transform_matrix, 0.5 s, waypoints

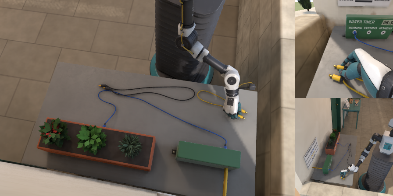R 503 -440 815, 57 3 -82, 5 -100 0, 2, tips 16 33 124, 16 57 125, 6 44 73, -10 40 64, -21 39 58. Base. Camera 302 -985 2075, -21 29 -93, 86 50 -4
matrix: 0.820 0.047 0.570 0.503 0.039 -0.999 0.025 -0.440 0.571 0.002 -0.821 0.815; gripper: 0.002; thumb: 0.016 0.033 0.124; index: 0.016 0.057 0.125; middle: 0.006 0.044 0.073; ring: -0.010 0.040 0.064; little: -0.021 0.039 0.058
base: 0.000 0.000 0.000

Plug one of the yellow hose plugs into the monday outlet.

matrix: 0.815 0.046 0.577 0.504 0.034 -0.999 0.031 -0.440 0.578 -0.005 -0.816 0.868; gripper: 0.000; thumb: 0.016 0.041 0.122; index: 0.017 0.050 0.123; middle: 0.006 0.044 0.067; ring: -0.009 0.040 0.058; little: -0.021 0.040 0.053
base: 0.000 0.000 0.001
